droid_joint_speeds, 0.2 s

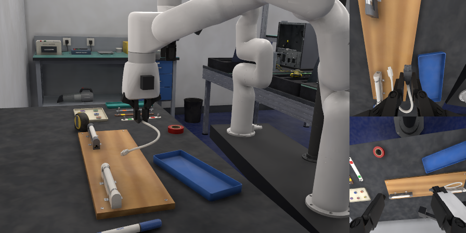R joints 27 7 11 84 -1 89 -142, 462 -22 1115, 0 0 -100, 0 100 0, 89. L joints 30 14 -8 100 4 65 -56, 562 120 961, 0 -2 -100, -97 -24 1, 15. Camera 675 1119 1231, -20 -94 -27, -98 20 4

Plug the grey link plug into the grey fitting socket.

[0.00, 0.00, 0.00, 0.00, 0.00, 0.00, 0.00, 0.00, -0.01, 0.85, -0.10, -1.22, 0.12, 0.41, -0.19, 1.00]
